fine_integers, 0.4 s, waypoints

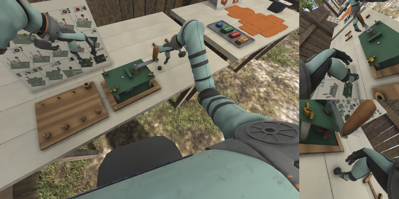R 562 -227 61, 0 1 -100, 64 76 1, 34, tips 13 16 105, 20 63 106, 6 62 106. L 542 111 170, 0 0 -100, -58 81 0, 39, tips 12 -13 105, 20 -65 106, 5 -65 105. Base. Camera 151 -21 457, 43 -17 -89, -28 -96 5
56154,-22687,6149,10771,29499,130,3401,1304,1581,10481,2026,6270,10569,592,6215,10574,54231,11101,17040,9575,-29909,-40,3876,1248,-1343,10468,2027,-6487,10561,543,-6470,10475,0,0,0

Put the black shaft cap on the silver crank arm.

56208,-22726,1391,10645,29528,66,3419,1318,1588,10483,2023,6276,10566,588,6155,10570,54231,11092,17022,9573,-29908,-46,3880,1266,-1350,10471,2025,-6508,10563,497,-6474,10482,0,-1,1
